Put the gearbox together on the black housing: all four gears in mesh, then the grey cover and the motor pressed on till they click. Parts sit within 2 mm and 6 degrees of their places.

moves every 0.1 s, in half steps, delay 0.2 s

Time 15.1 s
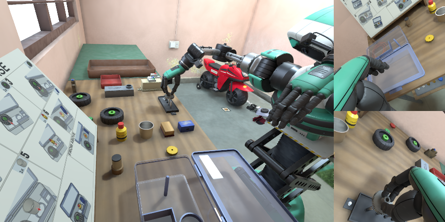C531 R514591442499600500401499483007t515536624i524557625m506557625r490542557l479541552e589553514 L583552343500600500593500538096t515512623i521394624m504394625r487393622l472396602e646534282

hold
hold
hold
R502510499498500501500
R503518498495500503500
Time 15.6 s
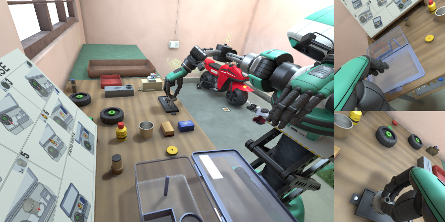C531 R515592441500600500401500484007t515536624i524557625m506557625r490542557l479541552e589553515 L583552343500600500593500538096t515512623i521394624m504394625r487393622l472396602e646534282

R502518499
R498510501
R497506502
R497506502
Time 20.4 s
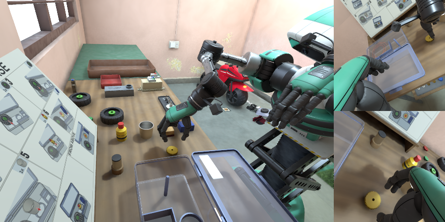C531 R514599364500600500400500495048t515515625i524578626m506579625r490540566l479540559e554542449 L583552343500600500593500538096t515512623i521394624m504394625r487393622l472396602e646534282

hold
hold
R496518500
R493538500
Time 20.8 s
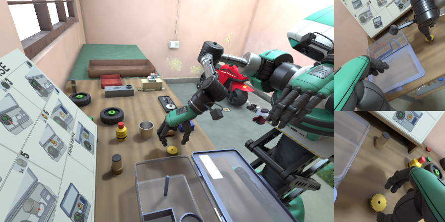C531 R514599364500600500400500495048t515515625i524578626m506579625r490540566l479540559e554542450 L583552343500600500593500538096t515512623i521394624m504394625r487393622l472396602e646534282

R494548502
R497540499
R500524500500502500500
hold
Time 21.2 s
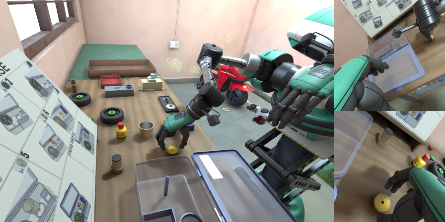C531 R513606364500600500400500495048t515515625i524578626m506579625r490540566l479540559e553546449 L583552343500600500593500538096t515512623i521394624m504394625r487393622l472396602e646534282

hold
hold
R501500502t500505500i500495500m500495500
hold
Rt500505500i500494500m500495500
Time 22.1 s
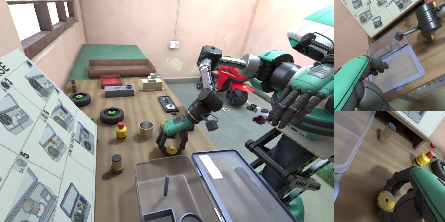C531 R513608364500600500400500496035t515521625i524571626m506571625r490540566l479540559e553547449 L583552343500600500593500538096t515512623i521394624m504394625r487393622l472396602e646534282

Rt501509499i499496499m500499499r500500498l500500499
Rt501510499m500499499r500500497l500500497
Rm500497500
Rt500507499m500497499r500500497l500500498
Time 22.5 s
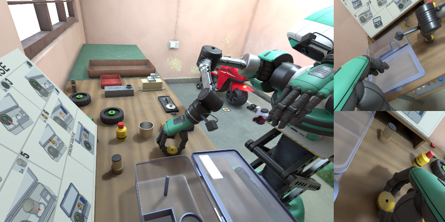C531 R513608364500600500400500496034t515522624i524570625m506570625r490540565l479540558e553547449 L583552343500600500593500538096t515512623i521394624m504394625r487393622l472396602e646534282

Ri499495499r500500497l500501498
Rr500500497l500501498
R501494502
R501470509r500501498l500501498
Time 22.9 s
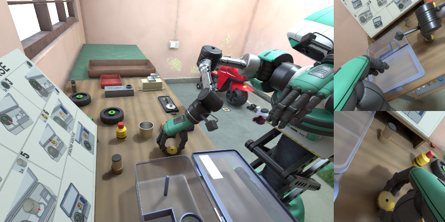C531 R513608364500600500400500496033t515522625i524570626m506570625r490540561l479540555e553547449 L583552343500600500593500538096t515512623i521394624m504394625r487393622l472396602e646534282

R500446522500498500500e505472526
R498436553e507468559
R500442581500496500500r499501499l500500499e511474583
R499460603500496500500e515488602
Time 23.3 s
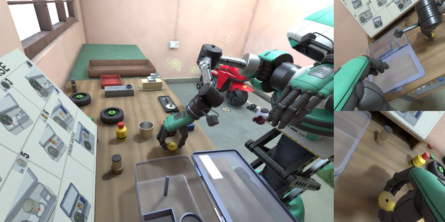C531 R513602367500600500400500495033t515522625i524570626m506570625r490541559l478541553e554542454 L583552343500600500593500538096t515512623i521394624m504394625r487393622l472396602e646534282

R498470608500494500500e523496606
R498482613e530504607
R498484613500496500500e539506606
R498490613500494500500
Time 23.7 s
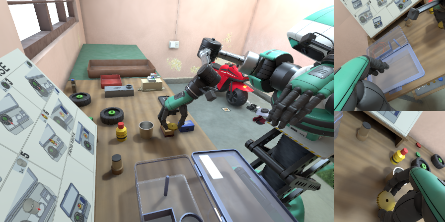C531 R513594387500600500400500492033t515522625i524570626m506570625r490542558l478541552e558541475 L583552343500600500593500538096t515512623i521394624m504394625r487393622l472396602e646534282

R498490613502494499500
R498492613502496499500
R498492613502496499500
R500494612500496500500
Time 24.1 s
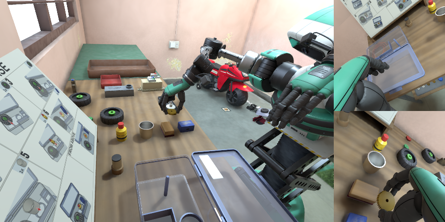C531 R513592409500600500401500489033t515522625i524570626m506570625r490542558l478541552e569545496 L583552343500600500593500538096t515512623i521394624m504394625r487393622l472396602e646534282

R499494610500496500500
R499500610500496500500
R497504606502496499500
R498514587502496499500
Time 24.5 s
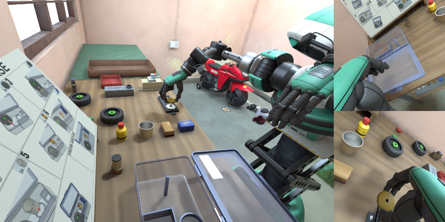C531 R512591432499600500401499486033t515522625i524570626m506570625r490542558l478541552e583551510 L583552343500600500593500538096t515512623i521394624m504394625r487393622l472396602e646534282

R499518558
R501514531
R499506513
hold
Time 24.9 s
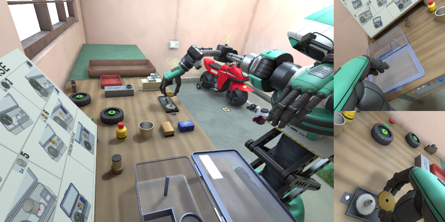C531 R512594447500600500401500484033t515522625i524570626m506570625r490542558l478541552e592555516 L583552343500600500593500538096t515512623i521394624m504394625r487393622l472396602e646534282

R500500500500500500500
hold
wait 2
R502508499497500499500
R502516499494500499500
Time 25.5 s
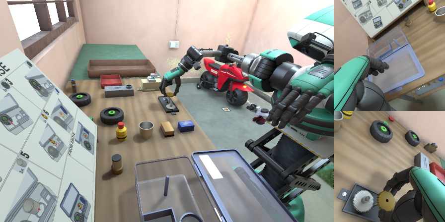C531 R512594448500600500401500484033t515522625i524570626m506570625r490542558l478541552e592555516 L583552343500600500593500538096t515512623i521394624m504394625r487393622l472396602e646534282

R503516501
R499510503
R497506502
R497506502
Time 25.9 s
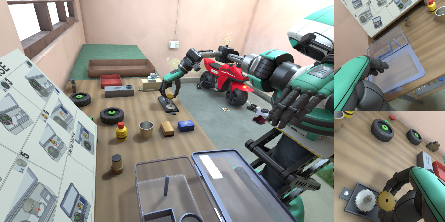C531 R512597448501600498401500484033t515522625i524570626m506570625r490542558l478541552e593555517 L583552343500600500593500538096t515512623i521394624m504394625r487393622l472396602e646534282

R500506500
R502506499
R502504499
hold
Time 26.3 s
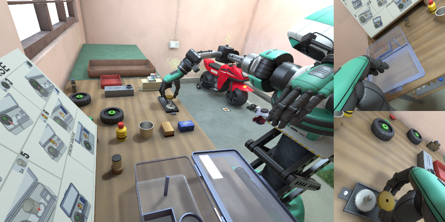C531 R512598448501600498401500484033t515522625i524570625m506570625r490542558l478541552e593555517 L583552343500600500593500538096t515512623i521394624m504394625r487393622l472396602e646534282

hold
R500514500
R500530500
R500540500
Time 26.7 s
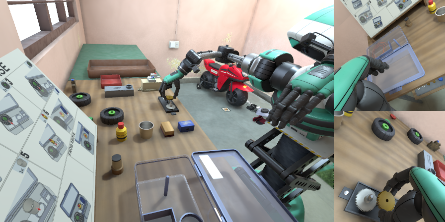C531 R512599448500600498401500484033t515522625i524570625m506570625r490542558l478541552e593555517 L583552343500600500593500538096t515512623i521394624m504394625r487393622l472396602e646534282

R500534500
R501522502
hold
hold
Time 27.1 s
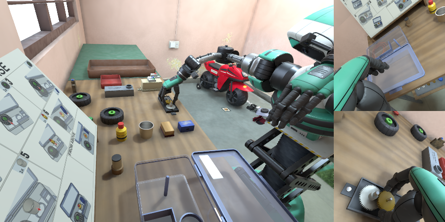C531 R512606448501600498401500484033t515522625i524570625m506570625r490542558l478541552e594556517 L583552343500600500593500538096t515512623i521394624m504394625r487393622l472396602e646534282

R500500500
hold
Rt500504500i500498500m500499500
R500498500t500501500i500501500m500500501
Rt500499500m500501500
R500498500t500498500i500502500m500502500
Rt500498500i500502500
Rt500497500i500503500m500503500
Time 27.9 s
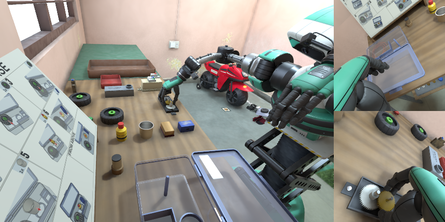C531 R512606448501600498401500484036t515520625i524571626m506571625r490542558l478541552e594556517 L583552343500600500593500538096t515512623i521394624m504394625r487393622l472396602e646534282

Rt500497500i500504500m500503500r500500502l500500502
Rm500503500
Rr501497504l501498503
R502488499r501498504l500499503
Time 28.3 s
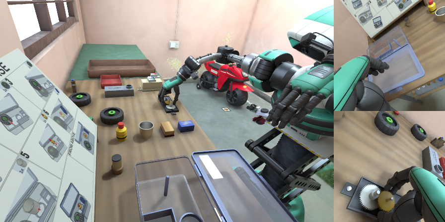C531 R512606448501600498401500484043t515517625i524575626m506575625r490542559l478541553e594556517 L583552343500600500593500538096t515512623i521394624m504394625r487393622l472396602e646534282

R502458499l500500503
R501432502r500500502l500500502
R501424502r499501503l501499503
R500440500t500501500
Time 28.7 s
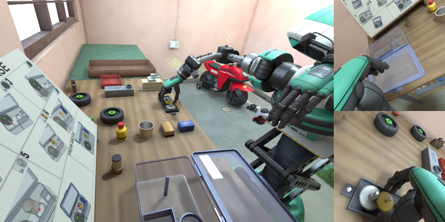C531 R512601448500600498401500484045t515517625i524576626m506576625r491540563l478540557e594555517 L583552343500600500593500538096t515512623i521394624m504394625r487393622l472396602e646534282

R500468500
R500490500
hold
hold
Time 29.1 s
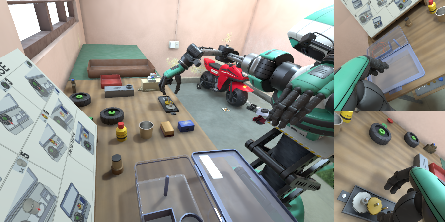C531 R512591448500600498401500484044t515517625i524576626m506576625r490540566l479539560e593554517 L583552343500600500593500538096t515512623i521394624m504394625r487393622l472396602e646534282

hold
B504499500
B511497500
B519495500
B525493500
B531492500
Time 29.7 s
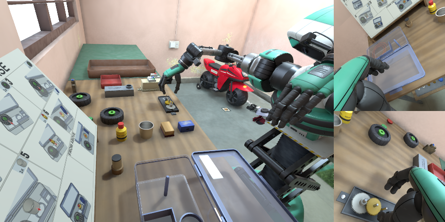C531 R510591448500600498401500484044t515517625i524576626m506576625r490540566l479539560e589554516 L581552343499600500593501538096t515512623i521394624m504394625r487393622l472396602e642534282

B535491500
B538490500
B540489501
B541489501
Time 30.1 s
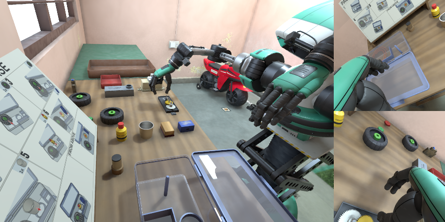C531 R497591446500600498401500484044t515517625i524576626m506576625r490540566l479539560e575554514 L567552341500600500593500538096t515512623i521394624m504394625r487393622l472396602e628534280

B541489500
B539489500
B535490500
B530492500
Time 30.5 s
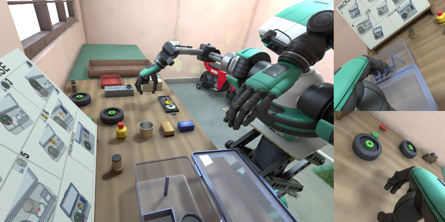C531 R480591444501600498401500484044t515517625i524576626m506576625r490540566l479539560e558554512 L551552338500600500592500538096t515512623i521394624m504394625r487393622l472396602e612534278

B525493500
B520495500
B513497500
hold
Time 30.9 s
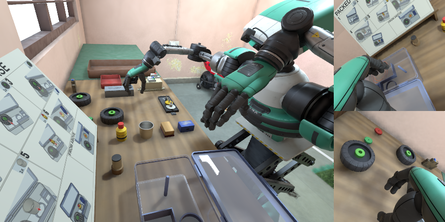C531 R468591442501600498401500484044t515517625i524576626m506576625r490540566l479539560e547554511 L539552337500600500592500538096t515512623i521394624m504394625r487393622l472396602e601534277

hold
hold
hold
hold
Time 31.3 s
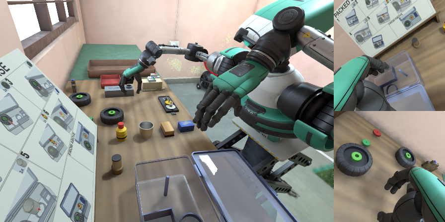C531 R466591442501600498401500484044t515517625i524576626m506576625r490540566l479539560e546554511 L537552337500600500592500538096t515512623i521394624m504394625r487393622l472396602e600534276

hold
hold
hold
hold
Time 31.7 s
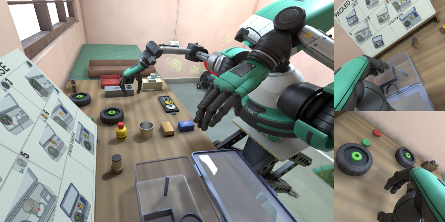C531 R465591442501600498401500484044t515517625i524576626m506576625r490540566l479539560e546554511 L536552337500600500592500538096t515512623i521394624m504394625r487393622l472396602e599534276

hold
R472500482496504500500
R442502466491510501500
R416504450488516500500
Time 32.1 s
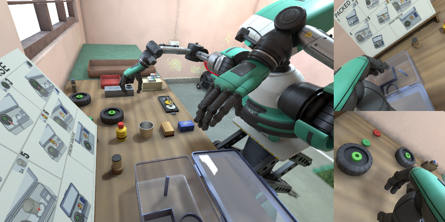C531 R465591442501600498401500484044t515517625i524576626m506576625r490540566l479539560e545554510 L536552337500600500592500538096t515512623i521394624m504394625r487393622l472396602e600534276

R403504445486518500500
R398504442486518500500
R398504442485518502500e426486429
R399504439485518502500e433486424
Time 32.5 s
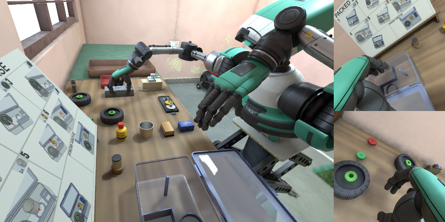C531 R448592432501599489400500494044t515517625i524576626m506576625r490540566l479539560e530551499 L536552337500600500592500538096t515512623i521394624m504394625r487393622l472396602e600534276

R397502440485518502500
R397506440485518502500
R398508442486520504500
R398512442486520504500
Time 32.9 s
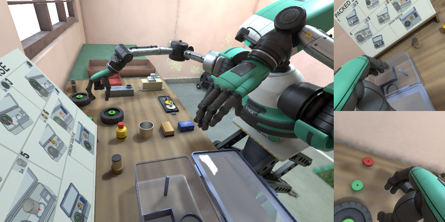C531 R428593420499598479400500506044t515517625i524576626m506576625r490540566l479539560e516550482 L537552337500600500592500538096t515512623i521394624m504394625r487393622l472396602e600534276

R402516444487518501500
R422524452489514502500
R445528466492512503500
R470520483
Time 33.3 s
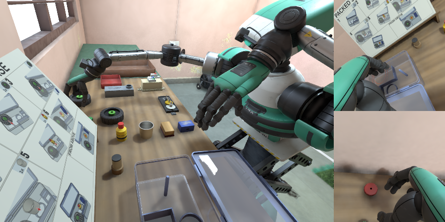C531 R408596408496595471402501518044t515517625i524576626m506576625r490540566l479539560e508553460 L536552337500600500592500538096t515512623i521394624m504394625r487393622l472396602e600534276

hold
R498500501
hold
hold
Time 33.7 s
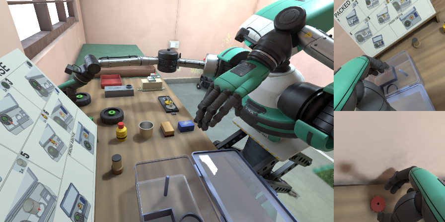C531 R403599405494595469402501522044t515517625i524576626m506576625r490540566l479539560e507554454 L536552337500600500592500538096t515512623i521394624m504394625r487393622l472396602e600534276

hold
R498498501
R497498502
hold
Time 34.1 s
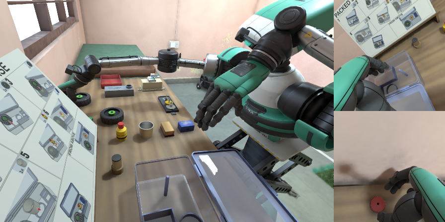C531 R403600405493595469402500522044t515517625i524576626m506576625r490540566l479539560e507555454 L536552337500600500592500538096t515512623i521394624m504394625r487393622l472396602e600534276

hold
hold
R500518488498500501500e500502493
R499536477
R499548479
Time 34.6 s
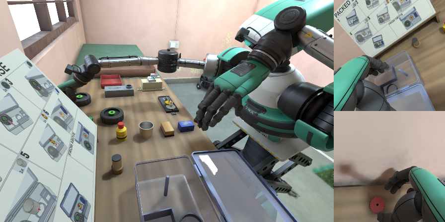C531 R402600405493595469402500522044t515517625i524576626m506576625r490540566l479539560e506555453 L536552337500600500592500538096t515512623i521394624m504394625r487393622l472396602e600534276

R499544491
R500528500
hold
hold
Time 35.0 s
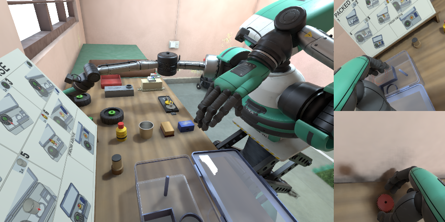C531 R402608401493594468402500522044t515517625i524576626m506576625r490540566l479539560e506558450 L536552336500600500592500538096t515512623i521394624m504394625r487393622l472396602e600534276

hold
hold
Rt500506500i500494500m500495500
hold
Rt500506500i500494500m500495500
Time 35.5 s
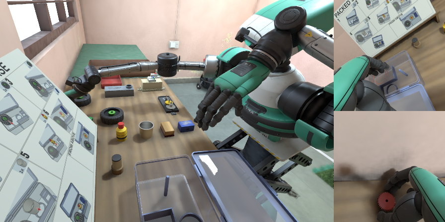C531 R402609402493594468402500522043t515518625i524576626m506576625r490540566l479539560e506558450 L537552337500600500592500538096t515512623i521394624m504394625r487393622l472396602e600534276

Rt500506500i500494500m500495500
Rt500506500i500494500m500495500
Rt500501499i500499499m500498500
Rt501507498i499497499
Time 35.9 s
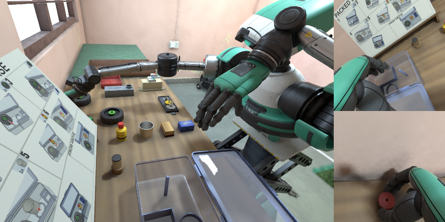C531 R402609402493594468402500522031t515524625i524569626m507570625r490540566l479539560e506558450 L537552337500600500592500538096t515512623i521394624m504394625r487393622l472396602e600534276

Rt501511498i499495499m500498499r500500497l500500497
Rt501510498l501500497
Rm499497499r500500497
Rt501508498r500500497l501501498
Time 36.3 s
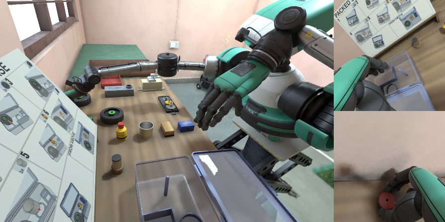C531 R402609402493594468402500522029t515525625i524568626m507570625r490540564l479539558e506558450 L537552337500600500592500538096t515512623i521394624m504394625r487393622l472396602e600534276

Rl500500498
Rr500500497l500500498
R500496500m500497499r500501497l500500498
R500476500
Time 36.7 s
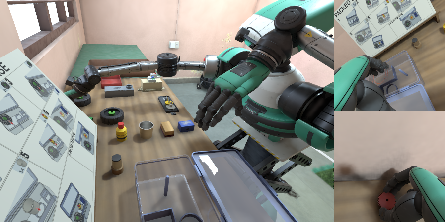C531 R402609402493594468402500522029t515525624i524568626m506570625r490540561l479540555e506558450 L537552337500600500592500538096t515512623i521394624m504394625r487393622l472396602e600534276

R500448500
R501422502r500501499l500501499
R503408501
R502402499
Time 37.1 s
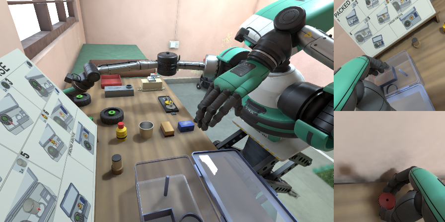C531 R402603402493594468402500522029t515525624i524568626m506570625r490541559l478540553e506555451 L536552337500600500592500538096t515512623i521394624m504394625r487393622l472396602e600534276

R500406500
R500422500e503462486
R500444500e503470486
R500468500
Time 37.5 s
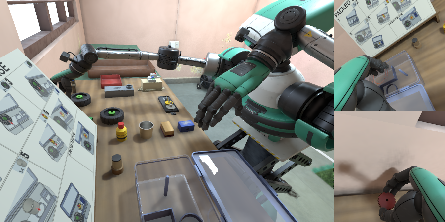C531 R402584402493594468402500522029t515525624i524568626m506570625r490542558l478541553e507547449 L536552337500600500592500538096t515512623i521394624m504394625r487393622l472396602e600534276

hold
hold
hold
hold
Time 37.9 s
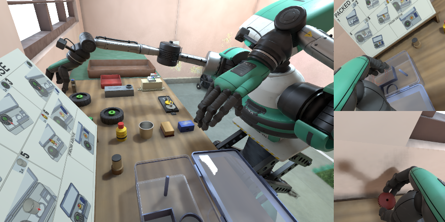C531 R402578402493594468402500522029t515525624i524568626m506570625r490542558l478541553e507545447 L536552337500600500592500538096t515512623i521394624m504394625r487393622l472396602e599534276

B499503500
B494512500
B488525500
R508494495501500502500 B483536501
B481543501
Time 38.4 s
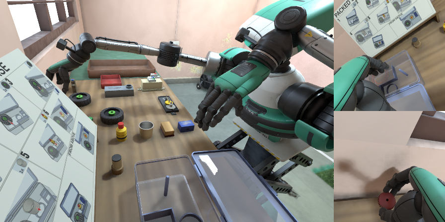C531 R404580400493594468402501522029t515525624i524568626m506570625r490542558l478541553e511545444 L538553335500600500592500538096t515512623i521394624m504394625r487393622l472396602e603534273

B480543501
B482538500
B487527500
R496502505 B493515500
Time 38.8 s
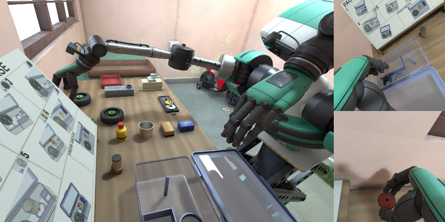C531 R418578386492595468402499522029t515525624i524568626m506570625r490542558l478541553e524545432 L553552321500600500592500538096t515512623i521394624m504394625r487393622l472396602e617534260

hold
hold
hold
hold
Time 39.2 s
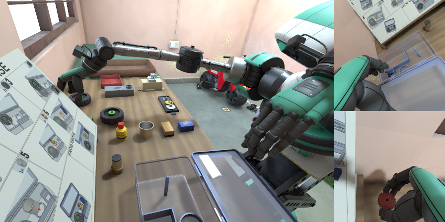C531 R422578382492594468402500522029t515525624i524568626m506570625r490542558l478541553e527545429 L557552318500600500592500538096t515512623i521394624m504394625r487393622l472396602e620534258

hold
hold
hold
R523504521500498500500
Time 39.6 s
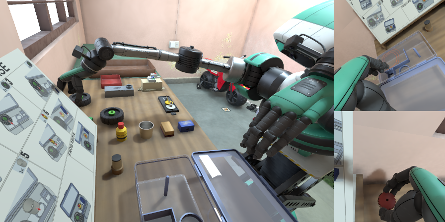C531 R423578382493594468402500522029t515525624i524568626m506570625r490542558l478541553e527545429 L557552318500600500592500538096t515512623i521394624m504394625r487393622l472396602e620534258

R547506541500494500500
R570510562500492500500
R581512567500490500500
R587514573499488498500e550510627
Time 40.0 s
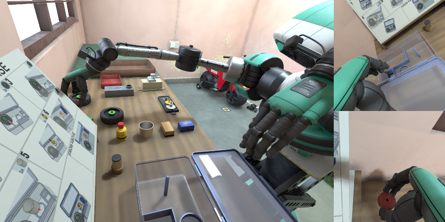C531 R428580387493595468402499520029t515525624i524568626m506570625r490542558l478541553e529546446 L557552318500600500592500538096t515512623i521394624m504394625r487393622l472396602e620534258

R589514572499488498500e556510614
R589514572499488498500e564512604
R589516572501488497500
R587514573501488497500
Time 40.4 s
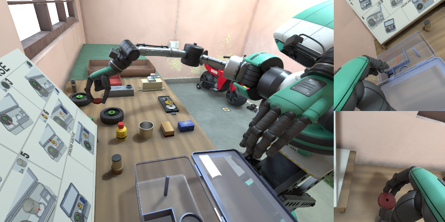C531 R445582401495594468401499513029t515525624i524568626m506570625r490542558l478541553e540549470 L557552318500600500592500538096t515512623i521394624m504394625r487393622l472396602e620534258

R587516573501488497500
R587516573499488498500
R587514573499488498500
R587514573502488499500t500508499i499494498r500501499
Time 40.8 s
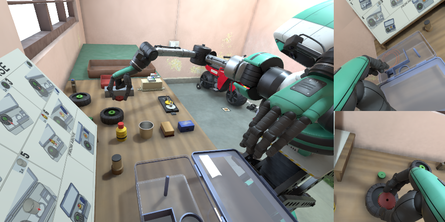C531 R462586416498595468400499505029t515525624i524568626m506570625r490542558l478541553e556553486 L557552318500600500592500538096t515512623i521394624m504394625r487393622l472396602e620534258

R586514571502488499500
R586514571499488498500e602524544
R587516573499488498500e604528533
R587516573499488498500
